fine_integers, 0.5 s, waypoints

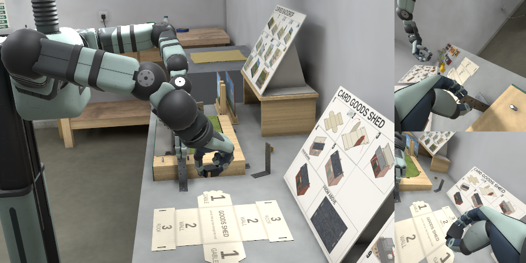R 463 -460 190, -13 28 -95, 91 42 0, 26, tips 13 17 105, 19 55 105, 5 55 105, -9 37 47. L 404 -142 90, 0 -12 -99, -3 99 -12, 15, tips 12 -25 105, 20 -53 105, 6 -53 105, -8 -33 55. Base. Camera 406 -1306 590, 4 94 -35, 100 -6 -5
46312,-46032,19015,-15491,-24143,-2464,2563,1287,1724,10452,1942,5547,10544,495,5547,10549,-857,3662,4685,40375,-14236,9004,-423,31341,-1910,1522,1239,-2540,10488,2048,-5299,10538,564,-5345,10499,-841,-3336,5514,0,0,0

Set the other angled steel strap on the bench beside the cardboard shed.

46327,-46021,19012,-15492,-24141,-2459,1058,1409,2668,10336,1885,5040,10425,479,5146,10428,-856,3670,4687,40368,-14263,10874,-422,31340,-1909,1510,1241,-2491,10488,2046,-5307,10537,565,-5376,10507,-839,-3314,5500,1,24,1
